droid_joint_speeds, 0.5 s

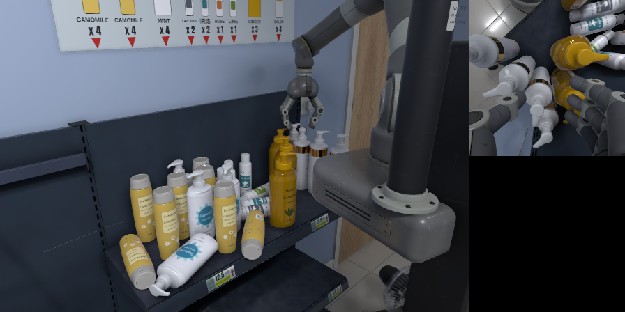R joints 44 46 43 85 -53 73 -79, 662 -165 291, 2 2 -100, 44 90 3, 63, tips 0 -44 176, 30 42 178, 0 42 178, -30 42 178. Torso joints 891. Base. Camera -368 568 601, 86 -38 -33, -41 -91 -3

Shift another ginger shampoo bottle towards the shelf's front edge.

[-0.20, -0.24, -0.20, 0.32, 0.28, -0.32, 1.80, 0.58, 0.000, 0.000, 0.000, 0.000, 0.000, 0.000, 0.000, 0.000, 0.000, 0.000, 0.000, 0.000, 0.001, 0.000, 0.000, 0.000]
